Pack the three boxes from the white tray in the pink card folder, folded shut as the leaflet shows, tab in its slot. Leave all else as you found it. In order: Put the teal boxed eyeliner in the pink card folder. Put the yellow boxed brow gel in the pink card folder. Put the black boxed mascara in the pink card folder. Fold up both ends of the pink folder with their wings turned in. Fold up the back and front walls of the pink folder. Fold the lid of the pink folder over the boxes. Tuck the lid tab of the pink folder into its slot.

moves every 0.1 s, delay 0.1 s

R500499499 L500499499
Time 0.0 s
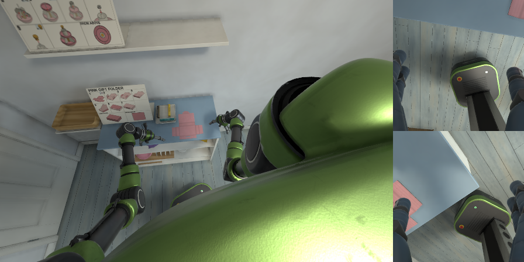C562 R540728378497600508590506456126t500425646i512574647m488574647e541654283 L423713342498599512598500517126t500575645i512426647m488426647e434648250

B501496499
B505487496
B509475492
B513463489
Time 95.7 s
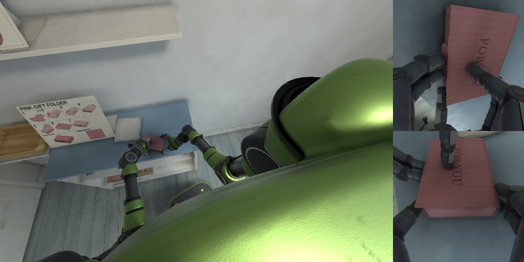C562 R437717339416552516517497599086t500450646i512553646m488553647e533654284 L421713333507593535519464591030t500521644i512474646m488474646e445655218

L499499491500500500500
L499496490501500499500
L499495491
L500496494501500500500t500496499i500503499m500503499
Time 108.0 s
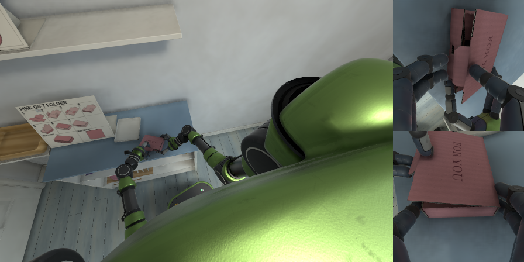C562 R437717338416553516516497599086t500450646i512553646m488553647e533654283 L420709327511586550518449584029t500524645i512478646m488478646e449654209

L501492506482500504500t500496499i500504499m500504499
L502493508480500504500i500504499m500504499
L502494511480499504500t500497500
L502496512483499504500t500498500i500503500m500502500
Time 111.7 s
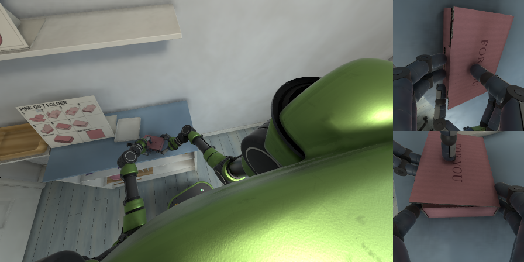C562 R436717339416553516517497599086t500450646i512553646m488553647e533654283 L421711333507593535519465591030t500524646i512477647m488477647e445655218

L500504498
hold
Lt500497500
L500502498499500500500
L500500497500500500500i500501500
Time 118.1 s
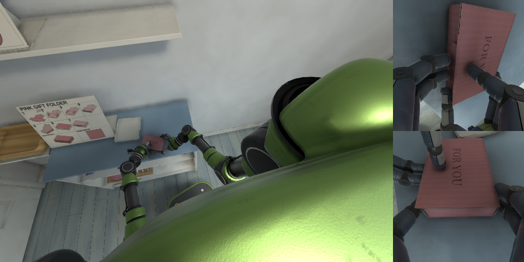C562 R437717339416553516517496599086t500450646i512553646m488553647e533654283 L421714331510585552517447583020t500520645i512482646m488482647e448654211

L501506503m500499500
L501506503
L501505503
L501504504m500501499
L501503504t500500501i500501500m500502499
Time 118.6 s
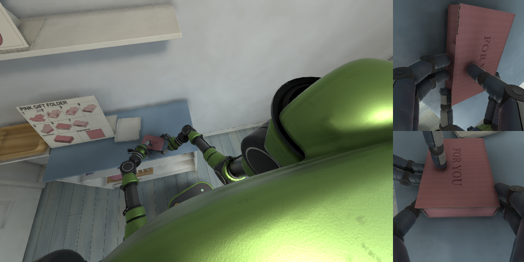C562 R437717339416553516517496599086t500450646i512553646m488553647e533654284 L421714331510585552517447583021t500520644i512481646m488481647e448654212

L502501503495500501500i500501500m500501499
L502498501490500502500t500502501i500499500m500499500
L501496498490500502500t500504501i500497500m500498500
L500495494t500505501m500498500
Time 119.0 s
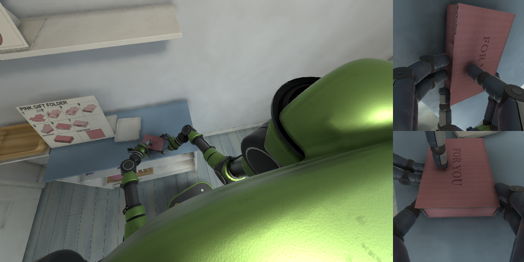C562 R437717339416553516517497599086t500450646i512553646m488553647e533654283 L422713331509588547518452586023t500519645i512480646m488479647e447655213

L500495493t500504501
Lt500503501
Lt500501500
hold
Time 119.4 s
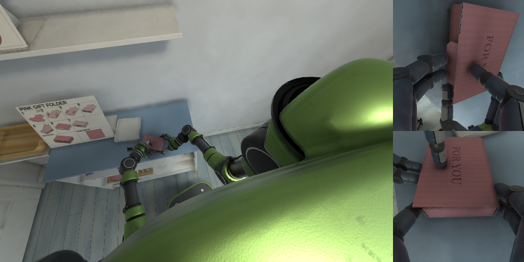C562 R437717338416553516517497599086t500449645i512553646m488553647e534654283 L422712329509590543518456588029t500524646i512478646m488478647e447654212

Ri500484500m500478500 Lt500499500
Lt500499500
hold
Li500501500m500502500
L498498498501500500500t500495499i500503500m500504499
L496495496502500500500t500493498i500504499m500505499
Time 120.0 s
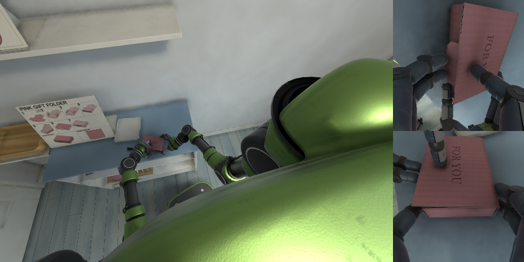C562 R437717338416553516516497599086t500449645i512553646m488553647e533654283 L422712329509590543518456588029t500524646i512478646m488478647e447654212

L495492494505500499500i500504499
L497490493508500498500t500495499i500503499m500504499
L498490494512500497500
L499490496514500497500i500502500
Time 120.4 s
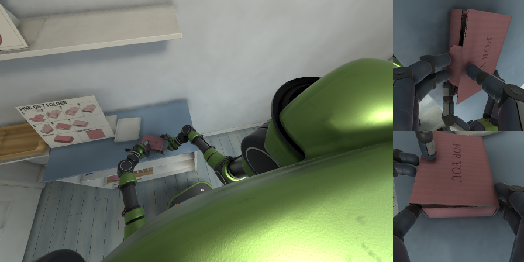C562 R437717338416553516516497599086t500449645i512553646m488553647e533654283 L420709328510586550517449585017t500517644i512482645m488483646e449654209

L500492501509500498500t500498500i500502500m500502500
L501495505499500500500i500502500m500502500
L502498508493500502500t500498500i500502500m500502500
L502499509492500502500i500502500m500503500
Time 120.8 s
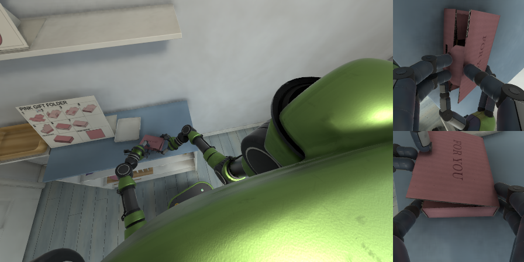C562 R437717339416553516516497599086t500449645i512553646m488553647e533654283 L420707329511584553517446582014t500515644i512484645m488484646e449654209

L502501506t500498500i500502500
L501502503499499500500i500502500
L501504499502500500500t500498500i500503500m500504499
L500505497504500499500
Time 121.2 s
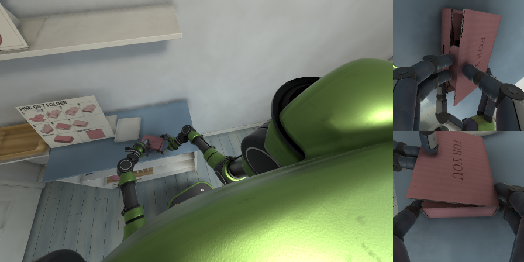C562 R437717339417553516517497599086t500449645i512553646m488553647e533654283 L421708330510586550517449584011t500513644i512485646m488485646e448654210

L500505497505500499500i500503499
L500505497505500499500i500503499m500504499
L500505497504500499500i500502500m500503500
L500505498503500499500t500499500i500501500m500502500
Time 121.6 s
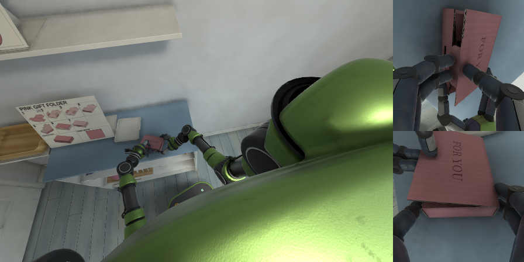C562 R437717339417553516517497599086t500449646i512553646m488553647e533654283 L420709330511583554517445582011t500514645i512486646m488486646e449654210

L500506498t500499500i500499500m500501500
L500505498502500500500t500501500m500499500
L501505498502500500500
L501505499
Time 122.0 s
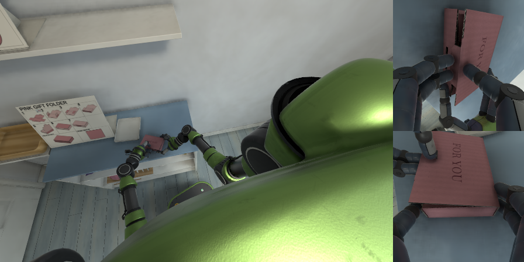C562 R437717339416553516517497599086t500449646i512553646m488553647e533654283 L420710329511582556516443580012t500515645i512486646m488486646e449654209

hold
hold
Lt500499500m500501500
Li500501500
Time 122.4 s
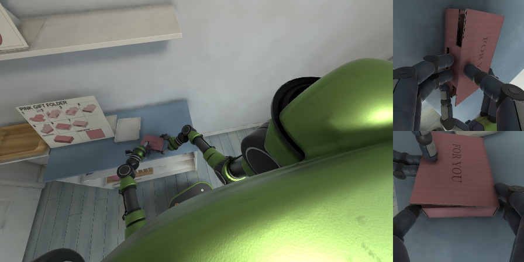C562 R437717339417553516517497599086t500449645i512553646m488553647e533654283 L420711329511581557516442580013t500515644i512485646m488486646e449654209

hold
hold
Li500500501
hold
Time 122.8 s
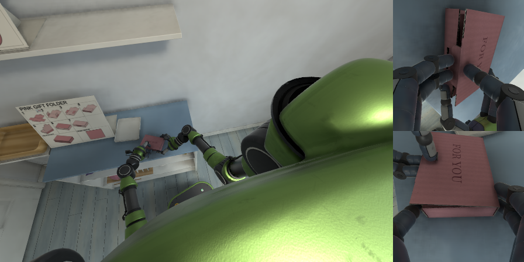C562 R437717339417553516517497599086t500449646i512553646m488553647e533654283 L420711329511581557516442580012t500515644i512486646m488486646e449654209

L500502500t500500501i500499500m500499500
hold
L501502500499500500500m500499500
L502499501494500501500t500500499m500501500
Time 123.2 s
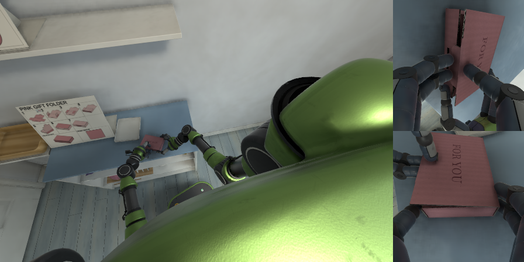C562 R437717339417553516517497599086t500449646i512553646m488553647e533654283 L420711329511581557516442580013t500515645i512485646m488485646e449654209

L501495502490500502500t500501500m500499500
L500492499t500503500i500498501m500498500
L499492496498500501500t500502500i500499500m500499500
L499495492505500499500t500503500i500498500m500499500
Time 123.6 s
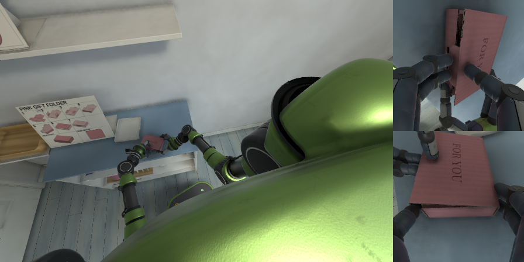C562 R437717338417553516517497599086t500449645i512553646m488553647e533654283 L421710329510586551517448584015t500517645i512484647m488484647e449654210

L499498491509500498500t500508500i500492500m500493500
L499501493
L499504496503500499500t500506501m500494500
L500505499499500500500t500504501
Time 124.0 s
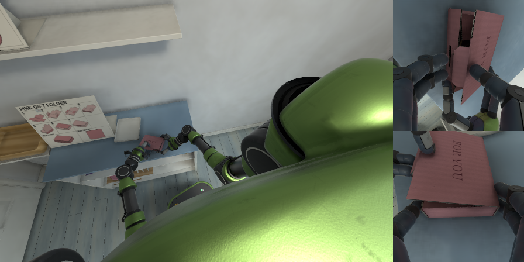C562 R437717338416553516516497599086t500449645i512553646m488553647e533654283 L420709327512582557516442580029t500524645i512477647m488478647e450654207

L500504500497500501500t500503501
hold
L500501500498500501500
Lt500501500
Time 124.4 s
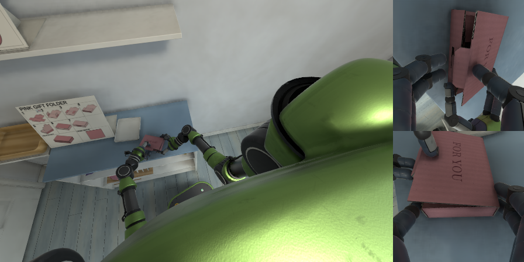C562 R437717338416553516516497599086t500449645i512553646m488553647e533654283 L420711327511583555517444581034t500527646i512476647m488476647e450654208

hold
hold
L502501500498500500500i500502500m500502500
L502502501496500501500t500495499i500503499m500503499
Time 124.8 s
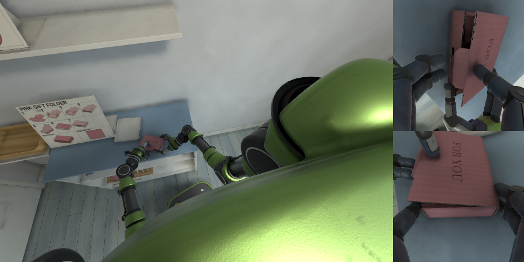C562 R437717338416553516516497599086t500449645i512553646m488553647e533654283 L420711327511583554517445582035t500528646i512476647m488476647e450654208

L503503502494500501500t500493498i500504499m500504499
L502503503493500502500i500504499m500504499
L502503505493500501500t500495499
L502502506494500502500i500503500m500503500
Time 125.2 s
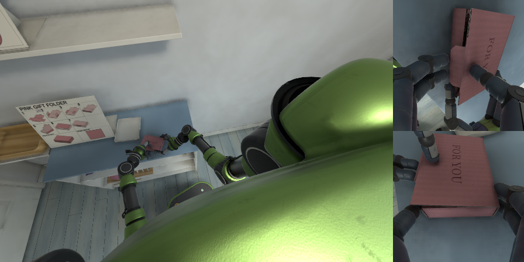C562 R437717338416553516516497599086t500449645i512553646m488553647e533654283 L421712328510587549517450585025t500522644i512480646m488480646e449654209

L502501506
L501501505t500499500m500504499
L501501504500500500500t500498500i500503499
L501502502
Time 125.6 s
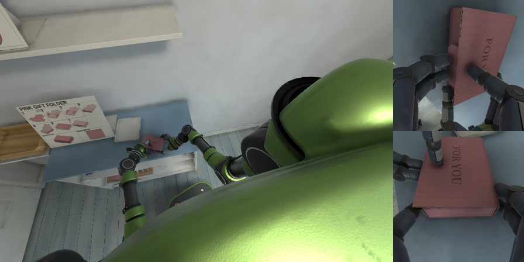C562 R437717338416553516516497599086t500449645i512553646m488553647e533654283 L421713330509589545518454587021t500520644i512481646m488482646e448654212

L501502502501500499500
L501502501502500499500m500503500
L501503501i500502500
L501503501502500500500
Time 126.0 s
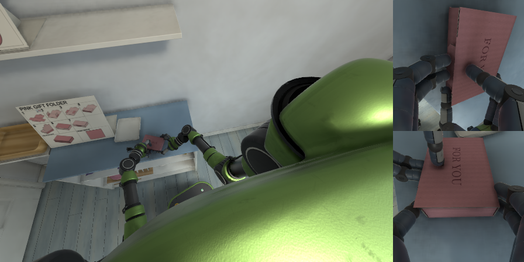C562 R437717339417553516517497599086t500449645i512553646m488553647e533654283 L421713331510588546518453586018t500518644i512482645m488482646e447654212

L501503502
L501503502502500500500
L501503503
L502503503t500500501
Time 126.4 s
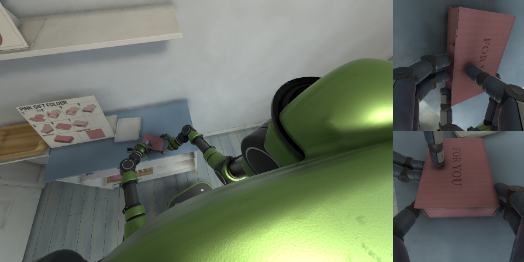C562 R437717339416553516517497599086t500450646i512553646m488553647e533654283 L421713331510587548518451585018t500517643i512482646m488482646e447654213

L502503504499500500500
Ri500482500m500476499 L502502504498500500500
L502501503495500501500t500502501i500501500m500501500
L501499500493500501500t500505502i500498500m500499500
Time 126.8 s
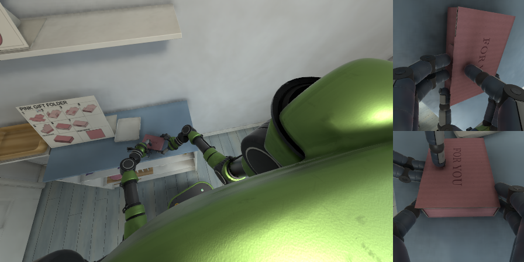C562 R437717339417553516517496598086t500450646i512553646m488553647e533654283 L421713332510588547518452586018t500516643i512481646m488481646e447655213

L500497497t500507502i500497500m500497500
L500496493t500507502i500497500m500497500
L499496493t500505501m500497500
Lt500502500
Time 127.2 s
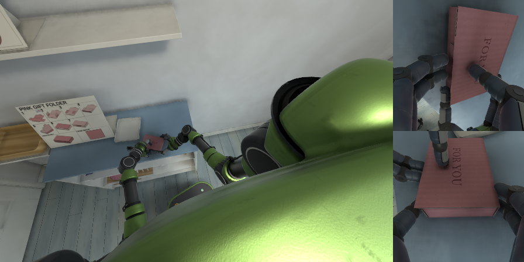C562 R437717338416553516517497599086t500450645i512553646m488553647e534654282 L421713330509590542518457588028t500524645i512478646m488478647e447655213

L500498497
hold
hold
Rt500515499i500487500m500483500 L499495496501500500500t500504500i500495500m500495500
R502499499t500505500i500496500m500494500 L498489492502500500500t500513500i500486500m500487500
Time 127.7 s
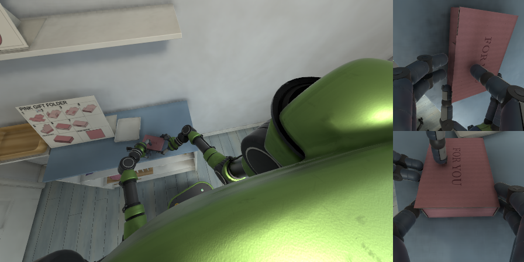C562 R437717338416553516516497599086t500449645i512553646m488553647e534654283 L421712330509590542518457588029t500524645i512478646m488477647e447654213

R513495496501500500500t500499500i500501500m500501500 L494482487503500500500t500521500i500479500m500480500
R527489493502499500500t500499500i500503500m500502500 L492476484504500499500t500525500i500474500m500475500
R540477491503499500500t500498500i500503500m500503500 L487471481505500499500t500527500i500473500m500473500
R548464490503499499500t500496500i500504500m500504500 L483468479506500499500t500526500i500474500m500476500
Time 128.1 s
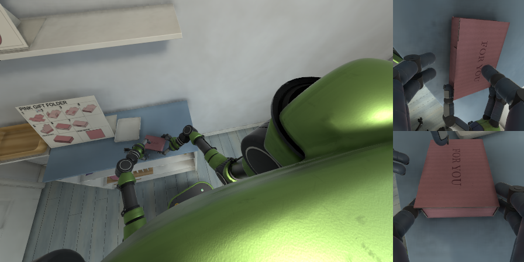C562 R440716337416553516516496599090t500447645i512554646m488554647e536654280 L420708326509589545518454587068t500544646i512458647m488459647e449654209

R549453490503499499500t500485500i500511500m500512500 L479467479506500499500t500520500i500480500m500476499
R545449491503499499500t500476499i500514501m500520499 L478470480505500499500t500512500i500487500
R531461494t500485501m500515500 L483479486t500508499i500492499
Rt500492500i500509500 L491488492502500500500t500504500
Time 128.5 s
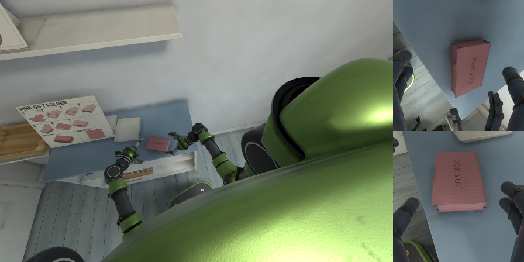C562 R455703335417553517515493599116t500433646i512565647m488567647e543654268 L413697320510586550517448584124t500571646i512430647m488428647e453654206

hold
Rm500499500
R501499499 Li500499500
hold
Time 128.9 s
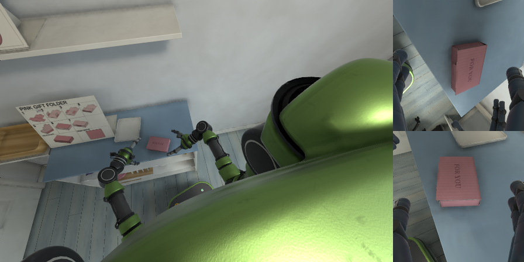C562 R459698334417553517515492599126t500425646i512574647m488575647e544654265 L411694318510585552517447583126t500575646i512427646m488426646e454653206

hold
hold
hold
hold
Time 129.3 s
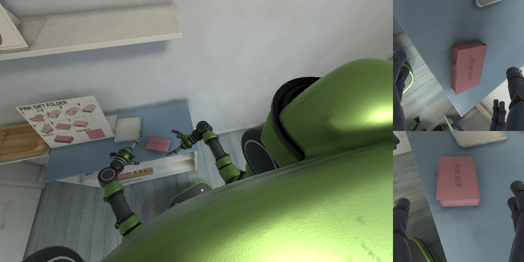C562 R459698334417553517515492599126t500425646i512574647m488574647e544654265 L411694319510585552517447583126t500575646i512426646m488426646e454653206

hold
hold
hold
hold
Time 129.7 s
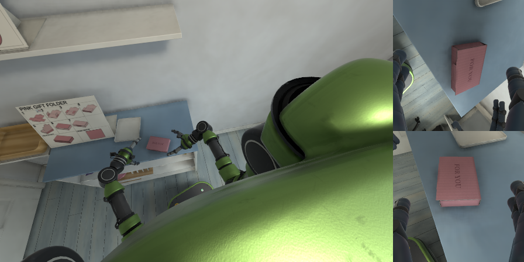C562 R459698334417553517515492599126t500425646i512574647m488574647e544654265 L411694319510585552517447583126t500575646i512426646m488426646e454653206

hold
hold
hold
hold
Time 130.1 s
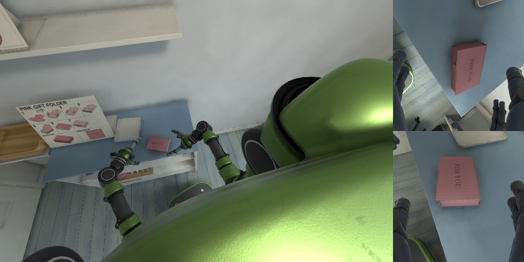C562 R459698334417553517515492599126t500425646i512574647m488574647e544654265 L411694319510585552517447583126t500575646i512426646m488426646e454653206

done
